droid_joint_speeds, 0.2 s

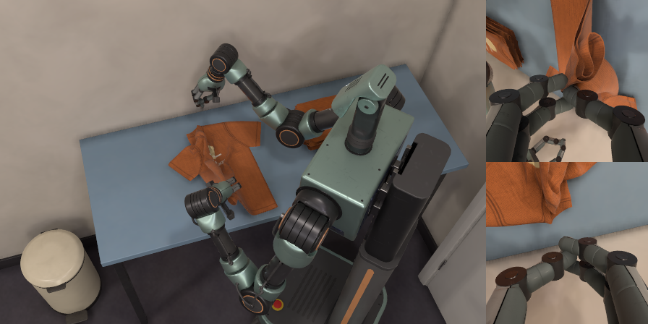R joints 40 -13 91 -4 -113 -42, 627 -125 167, 31 15 -94, 63 71 32, 0, tips 0 1 141, 12 0 143, -12 1 144. L joints 5 17 136 69 -110 -78, 369 108 167, 7 -70 -71, 55 62 -55, 0, tips 0 5 142, 12 -7 145, -12 1 142. Torso joints 671. Base. Camera -104 828 1616, 28 -47 -84, -85 -52 1

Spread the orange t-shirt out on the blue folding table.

[-0.22, 0.20, 0.49, 0.35, -0.08, 0.06, 1.00, 0.000, 0.000, 0.000, 0.000, 0.000, 0.000, 0.000, 0.000, 0.000, -0.13, -0.08, 0.15, 0.12, 0.10, 0.23, 1.00, 0.000, 0.000, 0.000, 0.000, 0.000, 0.000, 0.000, 0.000, 0.000, 0.000, 0.000, 0.000, 0.00]
